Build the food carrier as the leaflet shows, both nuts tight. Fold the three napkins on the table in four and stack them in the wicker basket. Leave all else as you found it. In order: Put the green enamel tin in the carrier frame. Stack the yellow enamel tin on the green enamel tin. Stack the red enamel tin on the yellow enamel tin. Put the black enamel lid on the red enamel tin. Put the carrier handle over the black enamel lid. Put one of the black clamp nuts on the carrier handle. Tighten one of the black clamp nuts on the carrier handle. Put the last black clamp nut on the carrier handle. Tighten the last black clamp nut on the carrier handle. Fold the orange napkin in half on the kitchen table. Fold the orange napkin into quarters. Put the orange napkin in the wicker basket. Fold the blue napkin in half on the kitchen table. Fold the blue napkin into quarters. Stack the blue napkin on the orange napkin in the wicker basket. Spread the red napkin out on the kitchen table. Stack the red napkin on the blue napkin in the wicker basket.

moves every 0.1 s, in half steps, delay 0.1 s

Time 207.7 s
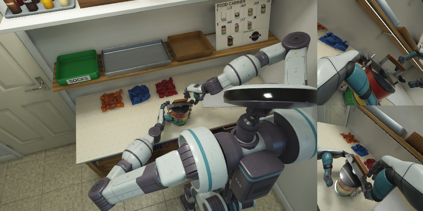C555 R550754440500600500435500576045t521525653i534590655m509590654e672656448 L521778432585526545547500412119t523528645i530353642m506357646e430741290

L499500503500504500500t499499500i500503503
L497500503500510500500i500502502
L498498507500516500500i500501501
L499498509500522500500
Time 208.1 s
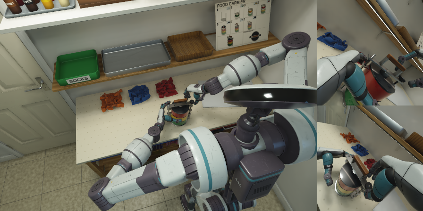C555 R550754440500600500435500576045t521525653i534590655m509590654e672656448 L521778432587526543544500410119t521527644i530356645m506356646e430741290

L499500509500524500500
L502502510500524500500
L509502512500522500500
L513500512500522500500
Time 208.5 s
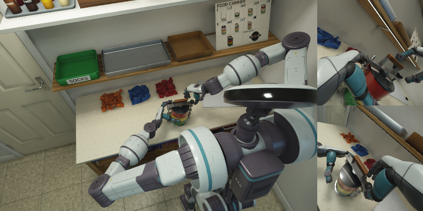C555 R550754440500600500435500576045t521525653i534590655m509590654e672656448 L521778434592526528529500404119t521527644i530357645m506356646e429741294

L515502512498518501500
L512502509498512501500e494494532
L506500504500506500500e496494518
R500500500 Le498498507
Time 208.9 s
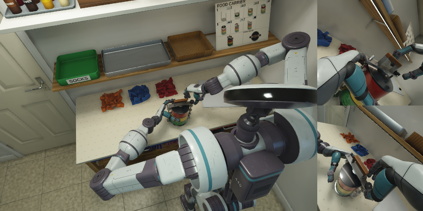C555 R550754440500600500435500576045t521525653i534590655m509590654e672656448 L524778436595526516516500401119t521527644i530357645m506356646e429741301

hold
hold
hold
hold
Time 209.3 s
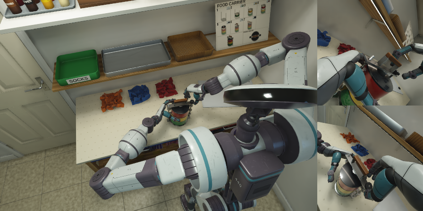C555 R550754440500600500435500576045t521525653i534590655m509590654e672656448 L524778436595526515515500401119t521527644i530357645m506356646e428741302

Lt501499501i500503502m500503502
Lt501495503i500506504m500506504
Li500506504
Lt500496502i500506504m500506504
Li500506504m500506503
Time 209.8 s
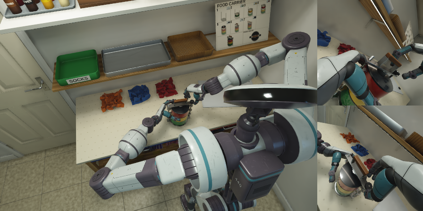C555 R550754440500600500435500576045t521525653i534590655m509590654e672656448 L524778436595526515515500401119t522523647i530362649m506361650e428741302

Li500507504m500506503
Lt500497502i500508504m500506503
Lt500495503i500508503m500505502
Lt500495503i500502501m500505501
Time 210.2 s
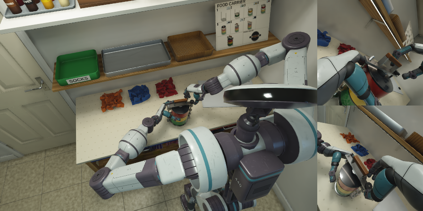C555 R550754440500600500435500576045t521525653i534590655m509590654e672656448 L524778436595526515516500401119t521521648i530369653m506369654e428741302

Lt500494503m500505500
Lt500495502m500505500
Lt500494502m500505500
Lt500495502m499500500
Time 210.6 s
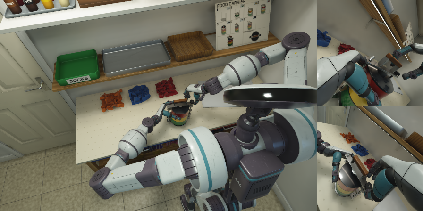C555 R550754440500600500435500576045t521525653i534590655m509590654e672656448 L524778436595526515516500401119t521514652i530370653m506373654e428741302

Lt500500501
Lt500494502i500506502m500504501
Lt500484504i500512504m500508501
Lt500487504i500509503m500506501
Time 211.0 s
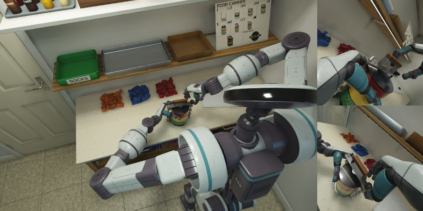C555 R550754440500600500435500576045t521525653i534590655m509590654e672656448 L524778436595526515516500401119t521514652i530370653m506373654e428741302

Lt500486503i500510503m500508500
Lt500486503m500509500
L504502499t500485504i500511503
Li500510503m500508501
hold
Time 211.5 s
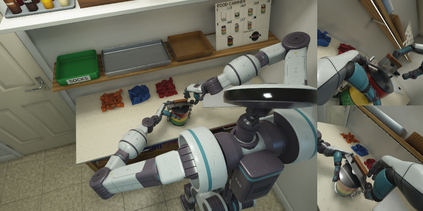C555 R550754440500600500435500576045t521525653i534590655m509590654e672656448 L524778436595526515516500401119t521513651i530372654m506375654e428741302

R506504500
R511508500 L504500499
R511512500
R506512500
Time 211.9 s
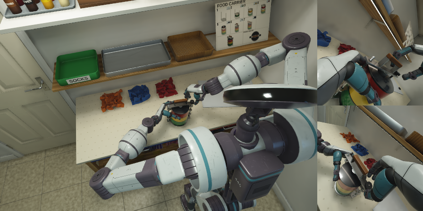C555 R551755440500600500435500576045t521525653i534590655m509590654e673657448 L524778436595526515516500401118t522512652i530372654m506375655e428741302

R502510499
hold
hold
Rt500503500i500498500m500498500
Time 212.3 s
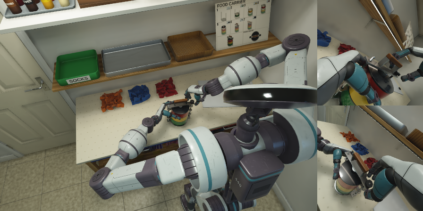C555 R552757440500600500435500576045t521525653i534590655m509590654e673658448 L524778436595526515516500401118t521512652i530373654m506375655e428741302

Rt500506500i500494500m500495500
hold
Rt500505500i500494500m500495500
Rt500504500i500494500m500495500
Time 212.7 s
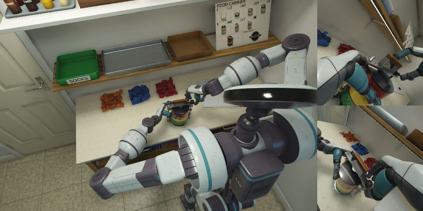C555 R552757440500600500435500576035t521530653i534585655m509586654e673658448 L524778436595526515516500401118t521512652i530373654m506375655e428741302

Rt500504500i500494500m500495500
Rt500504500i500494500m500495500
Rt500505500i500494500m500495500
Rt500499500i500494500m500495500
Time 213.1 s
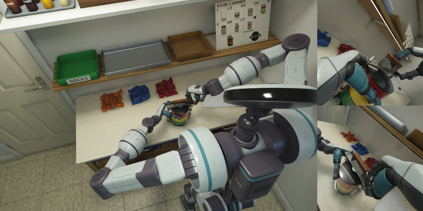C555 R552757440500600500435500576025t521534654i534578655m509580654e673658448 L524778436595526515516500401118t521512652i530373654m506375655e428741302

Ri500499499m500495500
Rm500495500
Rm500495500
Rt501508498i499495499m500499499
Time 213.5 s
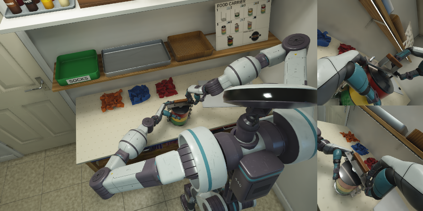C555 R552757440500600500435500576023t521532654i534577654m509575655e673658448 L524778436595526515516500401118t521512652i530373654m506375655e428741302

Rt501517496i499490498m499495497 Lt500484504i499509502m501507500
Rt502521494i498489497m499493496
Rt502519495
Ri498490497
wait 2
R500498500500516500500t501518495e485498505
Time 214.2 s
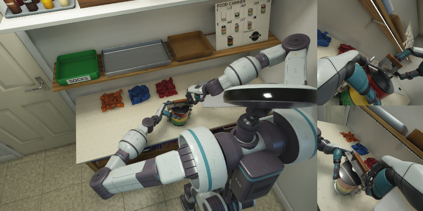C555 R552757440500600500435500576019t521535653i534575655m508574654e673658448 L524778436595526516516500401118t521513652i529373654m506376655e428741302

R500498500500532500500
R500500500502538499500
R500498500501538497500e459506515
R501498502501538497500t506520495m500493497
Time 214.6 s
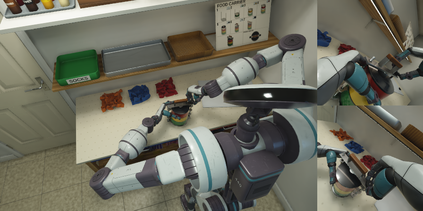C555 R551757440499600500449500586019t518535653i534574654m508574654e669660450 L524778436595526516516500401118t521513652i529373654m506376655e429741302

R501498502502538499500t508522494i498489496m500491496
R503500501500538500500t510525493i498489496m500490495e453506512
R501500502499538498500t511526492i497488496m499489495
R500498500501540497500t513526492
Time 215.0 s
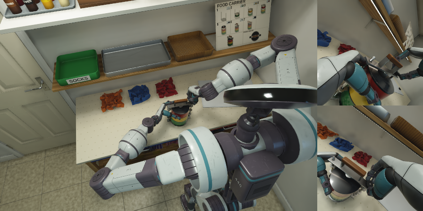C555 R552757440499600500474500597018t514536652i535573654m509574654e660662452 L524778436595526516516500401118t521513652i529373654m506376654e429741302

R498498501501536497500
R498498501499524498500
R497498499t516526493 Lt501482504i499507502m500505500
hold
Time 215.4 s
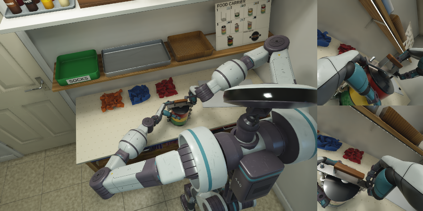C555 R552757440500600500497500600016t513537652i534573654m508573653e653664454 L524778436595526516516500401118t521513652i529373654m506377654e428741302

Rt518526492
hold
Rt519526492i497487495 Lt501482504i500509502m500507500
Rt513519495i498490496m500494497
Rt505507499i499497499m500498499 Lt501480505i500510503m500508501
Rt499500500i500501500m500501500
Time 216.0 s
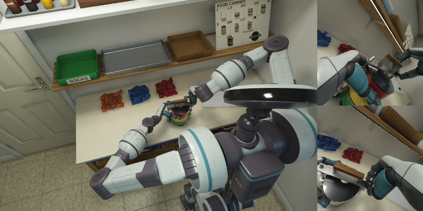C555 R552757440500600500498500600016t514537652i534573654m508572653e653664454 L524778436595526515516500401118t521513652i529373654m506377654e429741302

Rt500499500
Ri500501500m500501500 Lt501478504i500510502
Rt502500500i500501500m500501500 Lt501477505
Rt502498500i500503500m500503500
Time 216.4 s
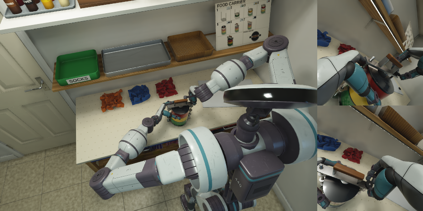C555 R552756440500600500499500600020t511534652i534575655m508574653e652664454 L524778436595526515516500401117t521512652i529373654m506376655e429741302

Rt505495500i500509500m500509500 Lt501475505i499512503m500508500
Rt509491500i500512500m501515500
Rt511488500i500513500m501515501
Rt506493501m501509501
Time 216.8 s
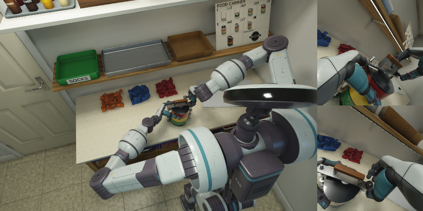C555 R551756440500600500499500600037t518527652i534584655m509585653e652664455 L524778436595526515516500401117t521513652i529374655m506377655e429741302

Rt502499501i499504500m500503501
R500498500
R502490499t499503500
R503482501e503482497
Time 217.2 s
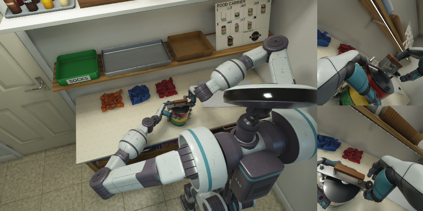C555 R551756440500600500499500600047t522524653i533590655m509591655e652664454 L524778436595526515516500401117t521513652i529374655m506377655e429741302

R503476501
R507472502
R537468508
R567464516e587474475
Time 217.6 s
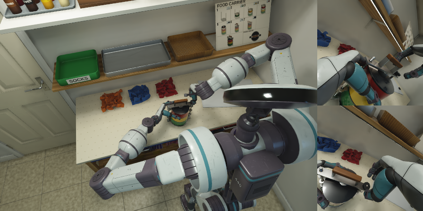C555 R553751441500600500499500600046t521525653i533590655m509591655e654661454 L524778436595526515516500401117t521513652i529374655m506377655e429741302

R590472521e612478464
R597486522e616492456
R598498524e620502450
R596508525e616510445
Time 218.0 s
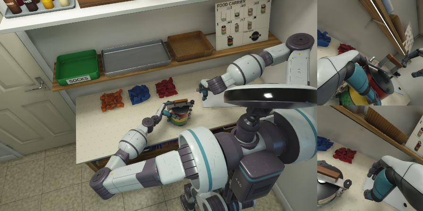C555 R571746445500600500499500600046t521525653i533590655m509591655e675657447 L524778436595526515516500401117t521513652i529374655m506377655e429741302

R596512525e612516439
R596516525e610520433
R595522523e606526428
R594526524e600530424
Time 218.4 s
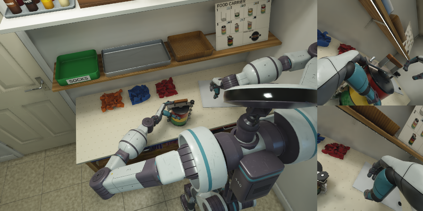C555 R592749451500600500498500600046t521525653i533590655m509591655e700660434 L524778436595526515516500401117t521513652i529374655m506377655e429741302

R592530524e593528422
R592534524e587536418 Lt501474505i500510503
R589534523500500500500e585550412
R589534523
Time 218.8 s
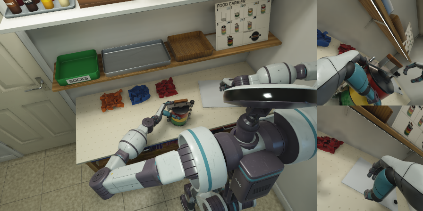C555 R611756456500600500498500600046t521525653i533590655m509591655e720667418 L524778436595526515516500401117t521512652i529374655m506376654e428741302

R591540523 Lt501474505i500512503m500510501
R590540525
R589542523
R589542523
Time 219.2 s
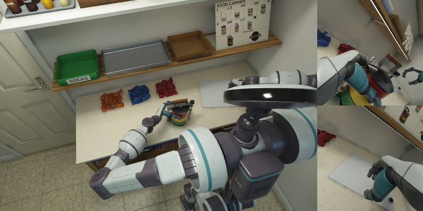C555 R630764462500600500498500600046t521525653i533590655m509591655e734675399 L524778436595526515515500401116t521511653i529373654m506375654e428741302

R589540523
R589540523
R589542523
R589540523
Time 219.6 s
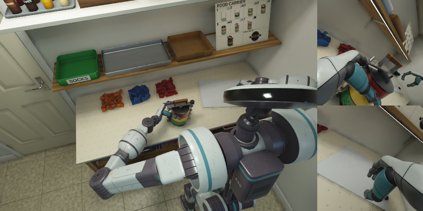C555 R646771466500600499498501600046t521525653i533590655m509591655e742680384 L524778436595526515515500401116t521511653i529373654m506375654e428741302

R589538523501498502500
R590536525
R590536525
R590534525
